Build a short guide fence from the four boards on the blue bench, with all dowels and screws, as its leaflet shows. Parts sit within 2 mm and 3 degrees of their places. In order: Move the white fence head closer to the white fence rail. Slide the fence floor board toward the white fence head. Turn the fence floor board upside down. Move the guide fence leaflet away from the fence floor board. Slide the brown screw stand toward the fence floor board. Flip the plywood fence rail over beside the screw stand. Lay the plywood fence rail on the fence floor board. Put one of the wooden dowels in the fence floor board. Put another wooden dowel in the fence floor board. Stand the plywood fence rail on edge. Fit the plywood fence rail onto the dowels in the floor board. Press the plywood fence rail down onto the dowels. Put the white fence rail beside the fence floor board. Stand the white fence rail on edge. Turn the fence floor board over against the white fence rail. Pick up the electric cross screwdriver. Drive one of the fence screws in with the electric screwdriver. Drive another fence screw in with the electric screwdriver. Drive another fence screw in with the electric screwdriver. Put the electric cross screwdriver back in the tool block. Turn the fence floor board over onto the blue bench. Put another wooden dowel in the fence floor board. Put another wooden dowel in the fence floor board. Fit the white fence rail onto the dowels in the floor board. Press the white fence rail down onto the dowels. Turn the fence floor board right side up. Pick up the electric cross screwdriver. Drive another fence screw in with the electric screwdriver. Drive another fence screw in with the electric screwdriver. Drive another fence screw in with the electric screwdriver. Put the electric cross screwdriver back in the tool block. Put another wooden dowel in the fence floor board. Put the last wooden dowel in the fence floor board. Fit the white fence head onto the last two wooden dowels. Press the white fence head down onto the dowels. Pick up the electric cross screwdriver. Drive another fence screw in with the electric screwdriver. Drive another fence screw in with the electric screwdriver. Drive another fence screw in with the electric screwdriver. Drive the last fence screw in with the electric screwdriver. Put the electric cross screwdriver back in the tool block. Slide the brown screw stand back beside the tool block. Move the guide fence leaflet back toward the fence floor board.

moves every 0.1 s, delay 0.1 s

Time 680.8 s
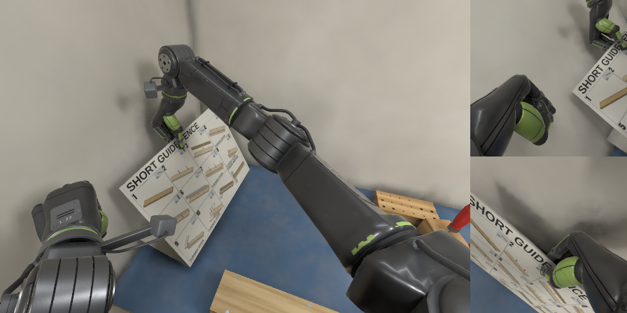C539 R459592373536592485411538525000t516540623i521552626m503550624r488548621l472547608e520560332 L435583312467582547547557433000t521456580i517452624m506456575r490460566l478462559e426620249

hold
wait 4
R501499498t507550461i495462475m502488493r501494497l501500500
hold
hold
hold
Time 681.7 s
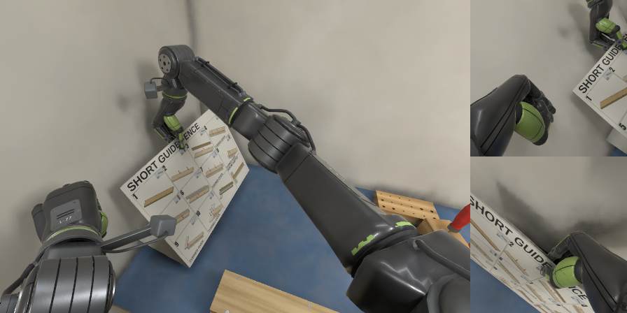C539 R460593373536592484411539525000t516540623i521552626m503550624r488548621l473547608e520560332 L435583312467582547547557433000t521456580i517452624m506456575r490460566l478462559e426620249

R510498499500504500500
R520498500500510500500
R530499501500514500500
R536499502500517500500e535511507
R539499502500518499500e538509505
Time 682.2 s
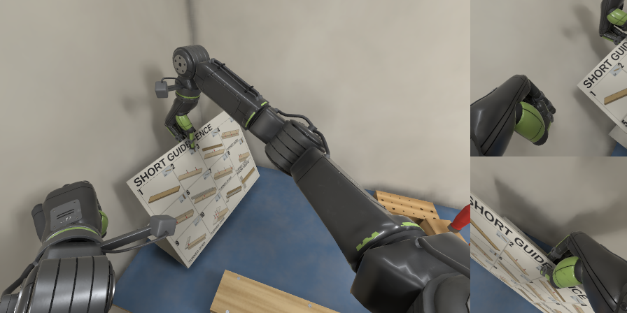C539 R469593374533592479416538538000t516540623i521552626m503550624r488548621l473547608e528564334 L435583312467582547547557433000t521456580i517452624m506456575r490460566l478462559e427620249

R539499502500518499500
R538498501500518500500
R537498501500519500500
R537499502500518499500
R537499502499518499500
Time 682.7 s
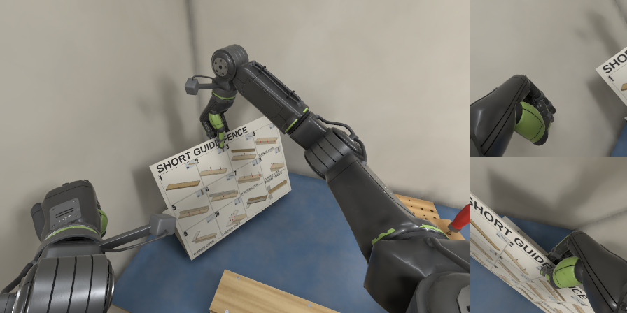C539 R489592376524592470434538565000t516540623i521552626m503550624r488548621l473547608e549569335 L435583312467582547547557433000t521456580i517452624m506456575r490460566l478462559e426619249

R538498501499518500500t507550462i495462475r501493496
R538498501500518500500
R538498501500518499500e530499493
R538498502500518499500e532493492
R537499502500518499500e531493491
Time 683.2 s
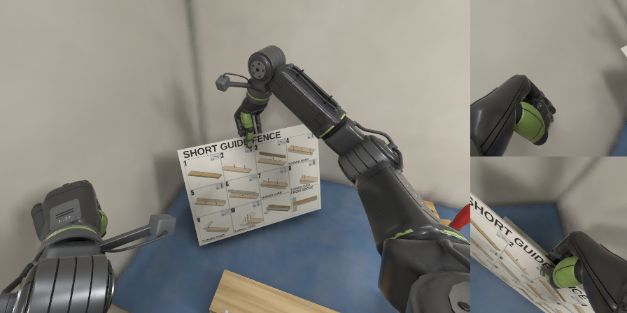C539 R510593377512592463460538583000t516540623i521552626m503550624r487548621l473547608e566572333 L435583312467582547547557433000t521456580i517452624m506456575r490460566l478462559e426620249

R537499501499518500500
R538498501499518500500
R538498501499518500500
R538498501500518499500
R538498501500518499500t506550462i495461474m502489494r502493496
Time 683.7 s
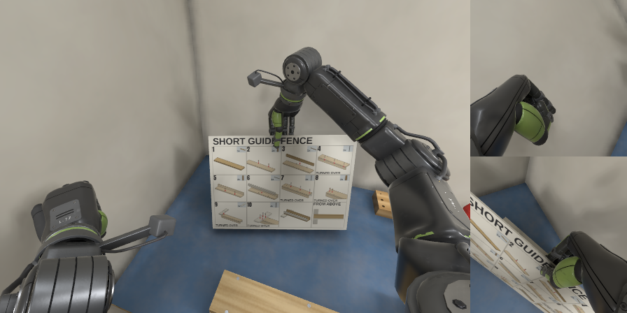C539 R530594379499592461490539592000t516540623i521552626m503550624r487548621l473547608e582570327 L435583312467582547547557433000t521456580i517452624m506456575r490460566l478462559e426620248

R537498501500518500500
R536498500500517500500
R530498500499514499500
R521498500499510499500
R510498499500505500500
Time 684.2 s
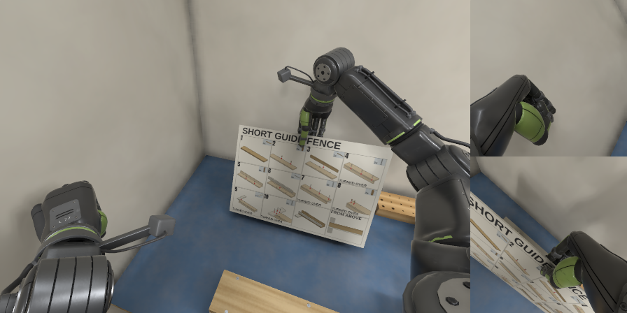C539 R548594381487592463518539590000t515540623i521552626m502550624r488548621l473547608e592568320 L435583312467582547547558433000t521456580i517452624m506456575r490460566l478462559e425620249

R503498498500502500500
hold
Rm503488493r501494497
hold
R499497499
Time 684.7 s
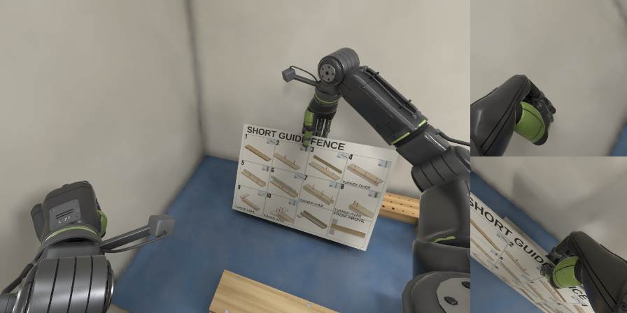C539 R550594380486592463521539590000t516540623i521552626m504550624r488548621l473547608e594568319 L435583312467582547547557433000t521456580i517452624m506456575r490460566l478462559e425620248

R498500498499500501500i495460473m500490494r502493497
R497505497498500502500
R497508496497501503500
R497509496496501504500
R498509497496500503500
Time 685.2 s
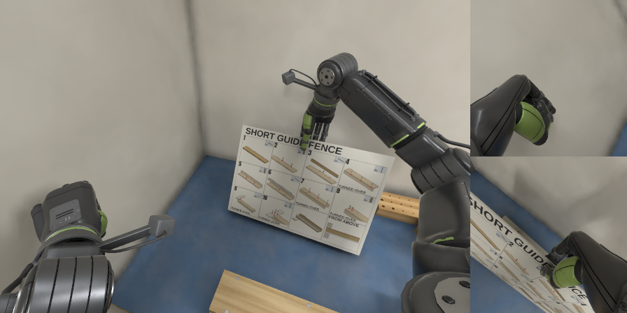C539 R548597380483590460521543588000t516540623i521552626m505550624r489548622l473547608e594569319 L435583312467582547547557433000t521456580i517452624m506456575r490460566l478462559e426620248

R498508497497500502500
R498507497498500502500
R499505498
R499504498
R499503498
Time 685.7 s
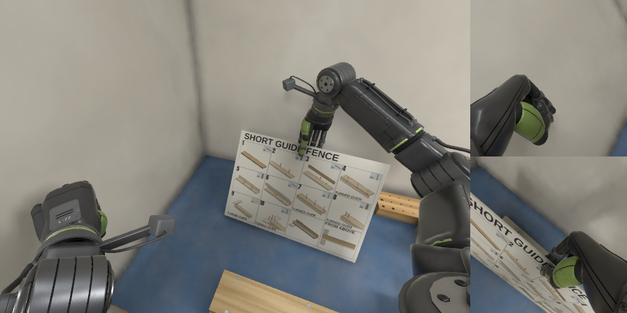C539 R548602379480588457519547586000t516540623i521552626m505550624r489548621l473547608e595571318 L435583312467582547547557433000t521456580i517452624m506456575r490460566l478462559e426620248

R500504499
R500504499
R500504498m500491496
hold
hold
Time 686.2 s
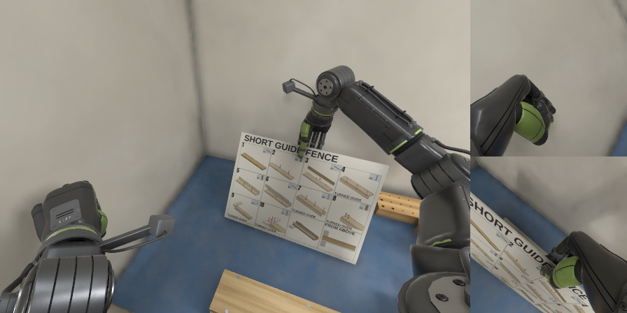C539 R548603380479588457519546587000t516540623i521551626m505550624r489547621l473547608e595571319 L435583312467582547547558433000t521456580i517452624m506456575r490460566l478462559e426620249

R500499500500500500500
hold
R500499499
hold
R499498498
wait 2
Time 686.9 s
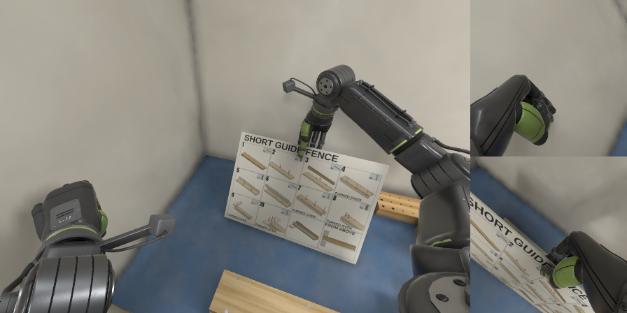C539 R548603380479588457519546587000t516540623i521552626m505550625r489548621l473547608e595571318 L435583312467582547547558433000t521456580i517452624m506456575r490460566l478462559e426620249

hold
Rt505549463
Rt500529485i497478489m500495497r500497498
Rt501500500i500499500m500499500r500499500
Rt500498500i500502500m500502500r500502500l500502500
Rt500497500i500504500m500505500r500504500l499504500
Rt499491500i500514500m500512500r499516500l499513501
Rt499478499i500526498m500521500r500527501l498524501
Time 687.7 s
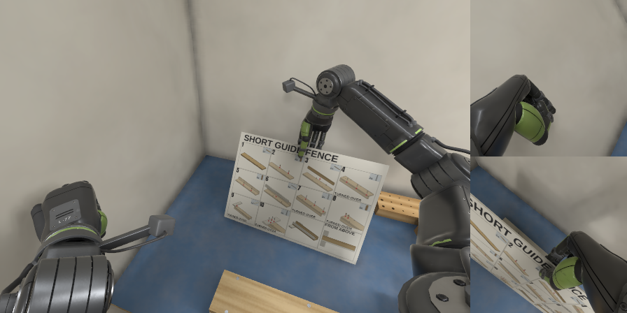C539 R548603379479588457519546587001t516536624i521553626m505552625r489549621l473549608e595571318 L435583312467582547547557433000t521456580i517452624m506456575r490460566l478462559e426620248

Rt499481500i499527497m500519501r500521500l499521501
R500499499t500490500i499513498r500512500
Ri500501500r499503499l501508500
hold
R500498499i500497501
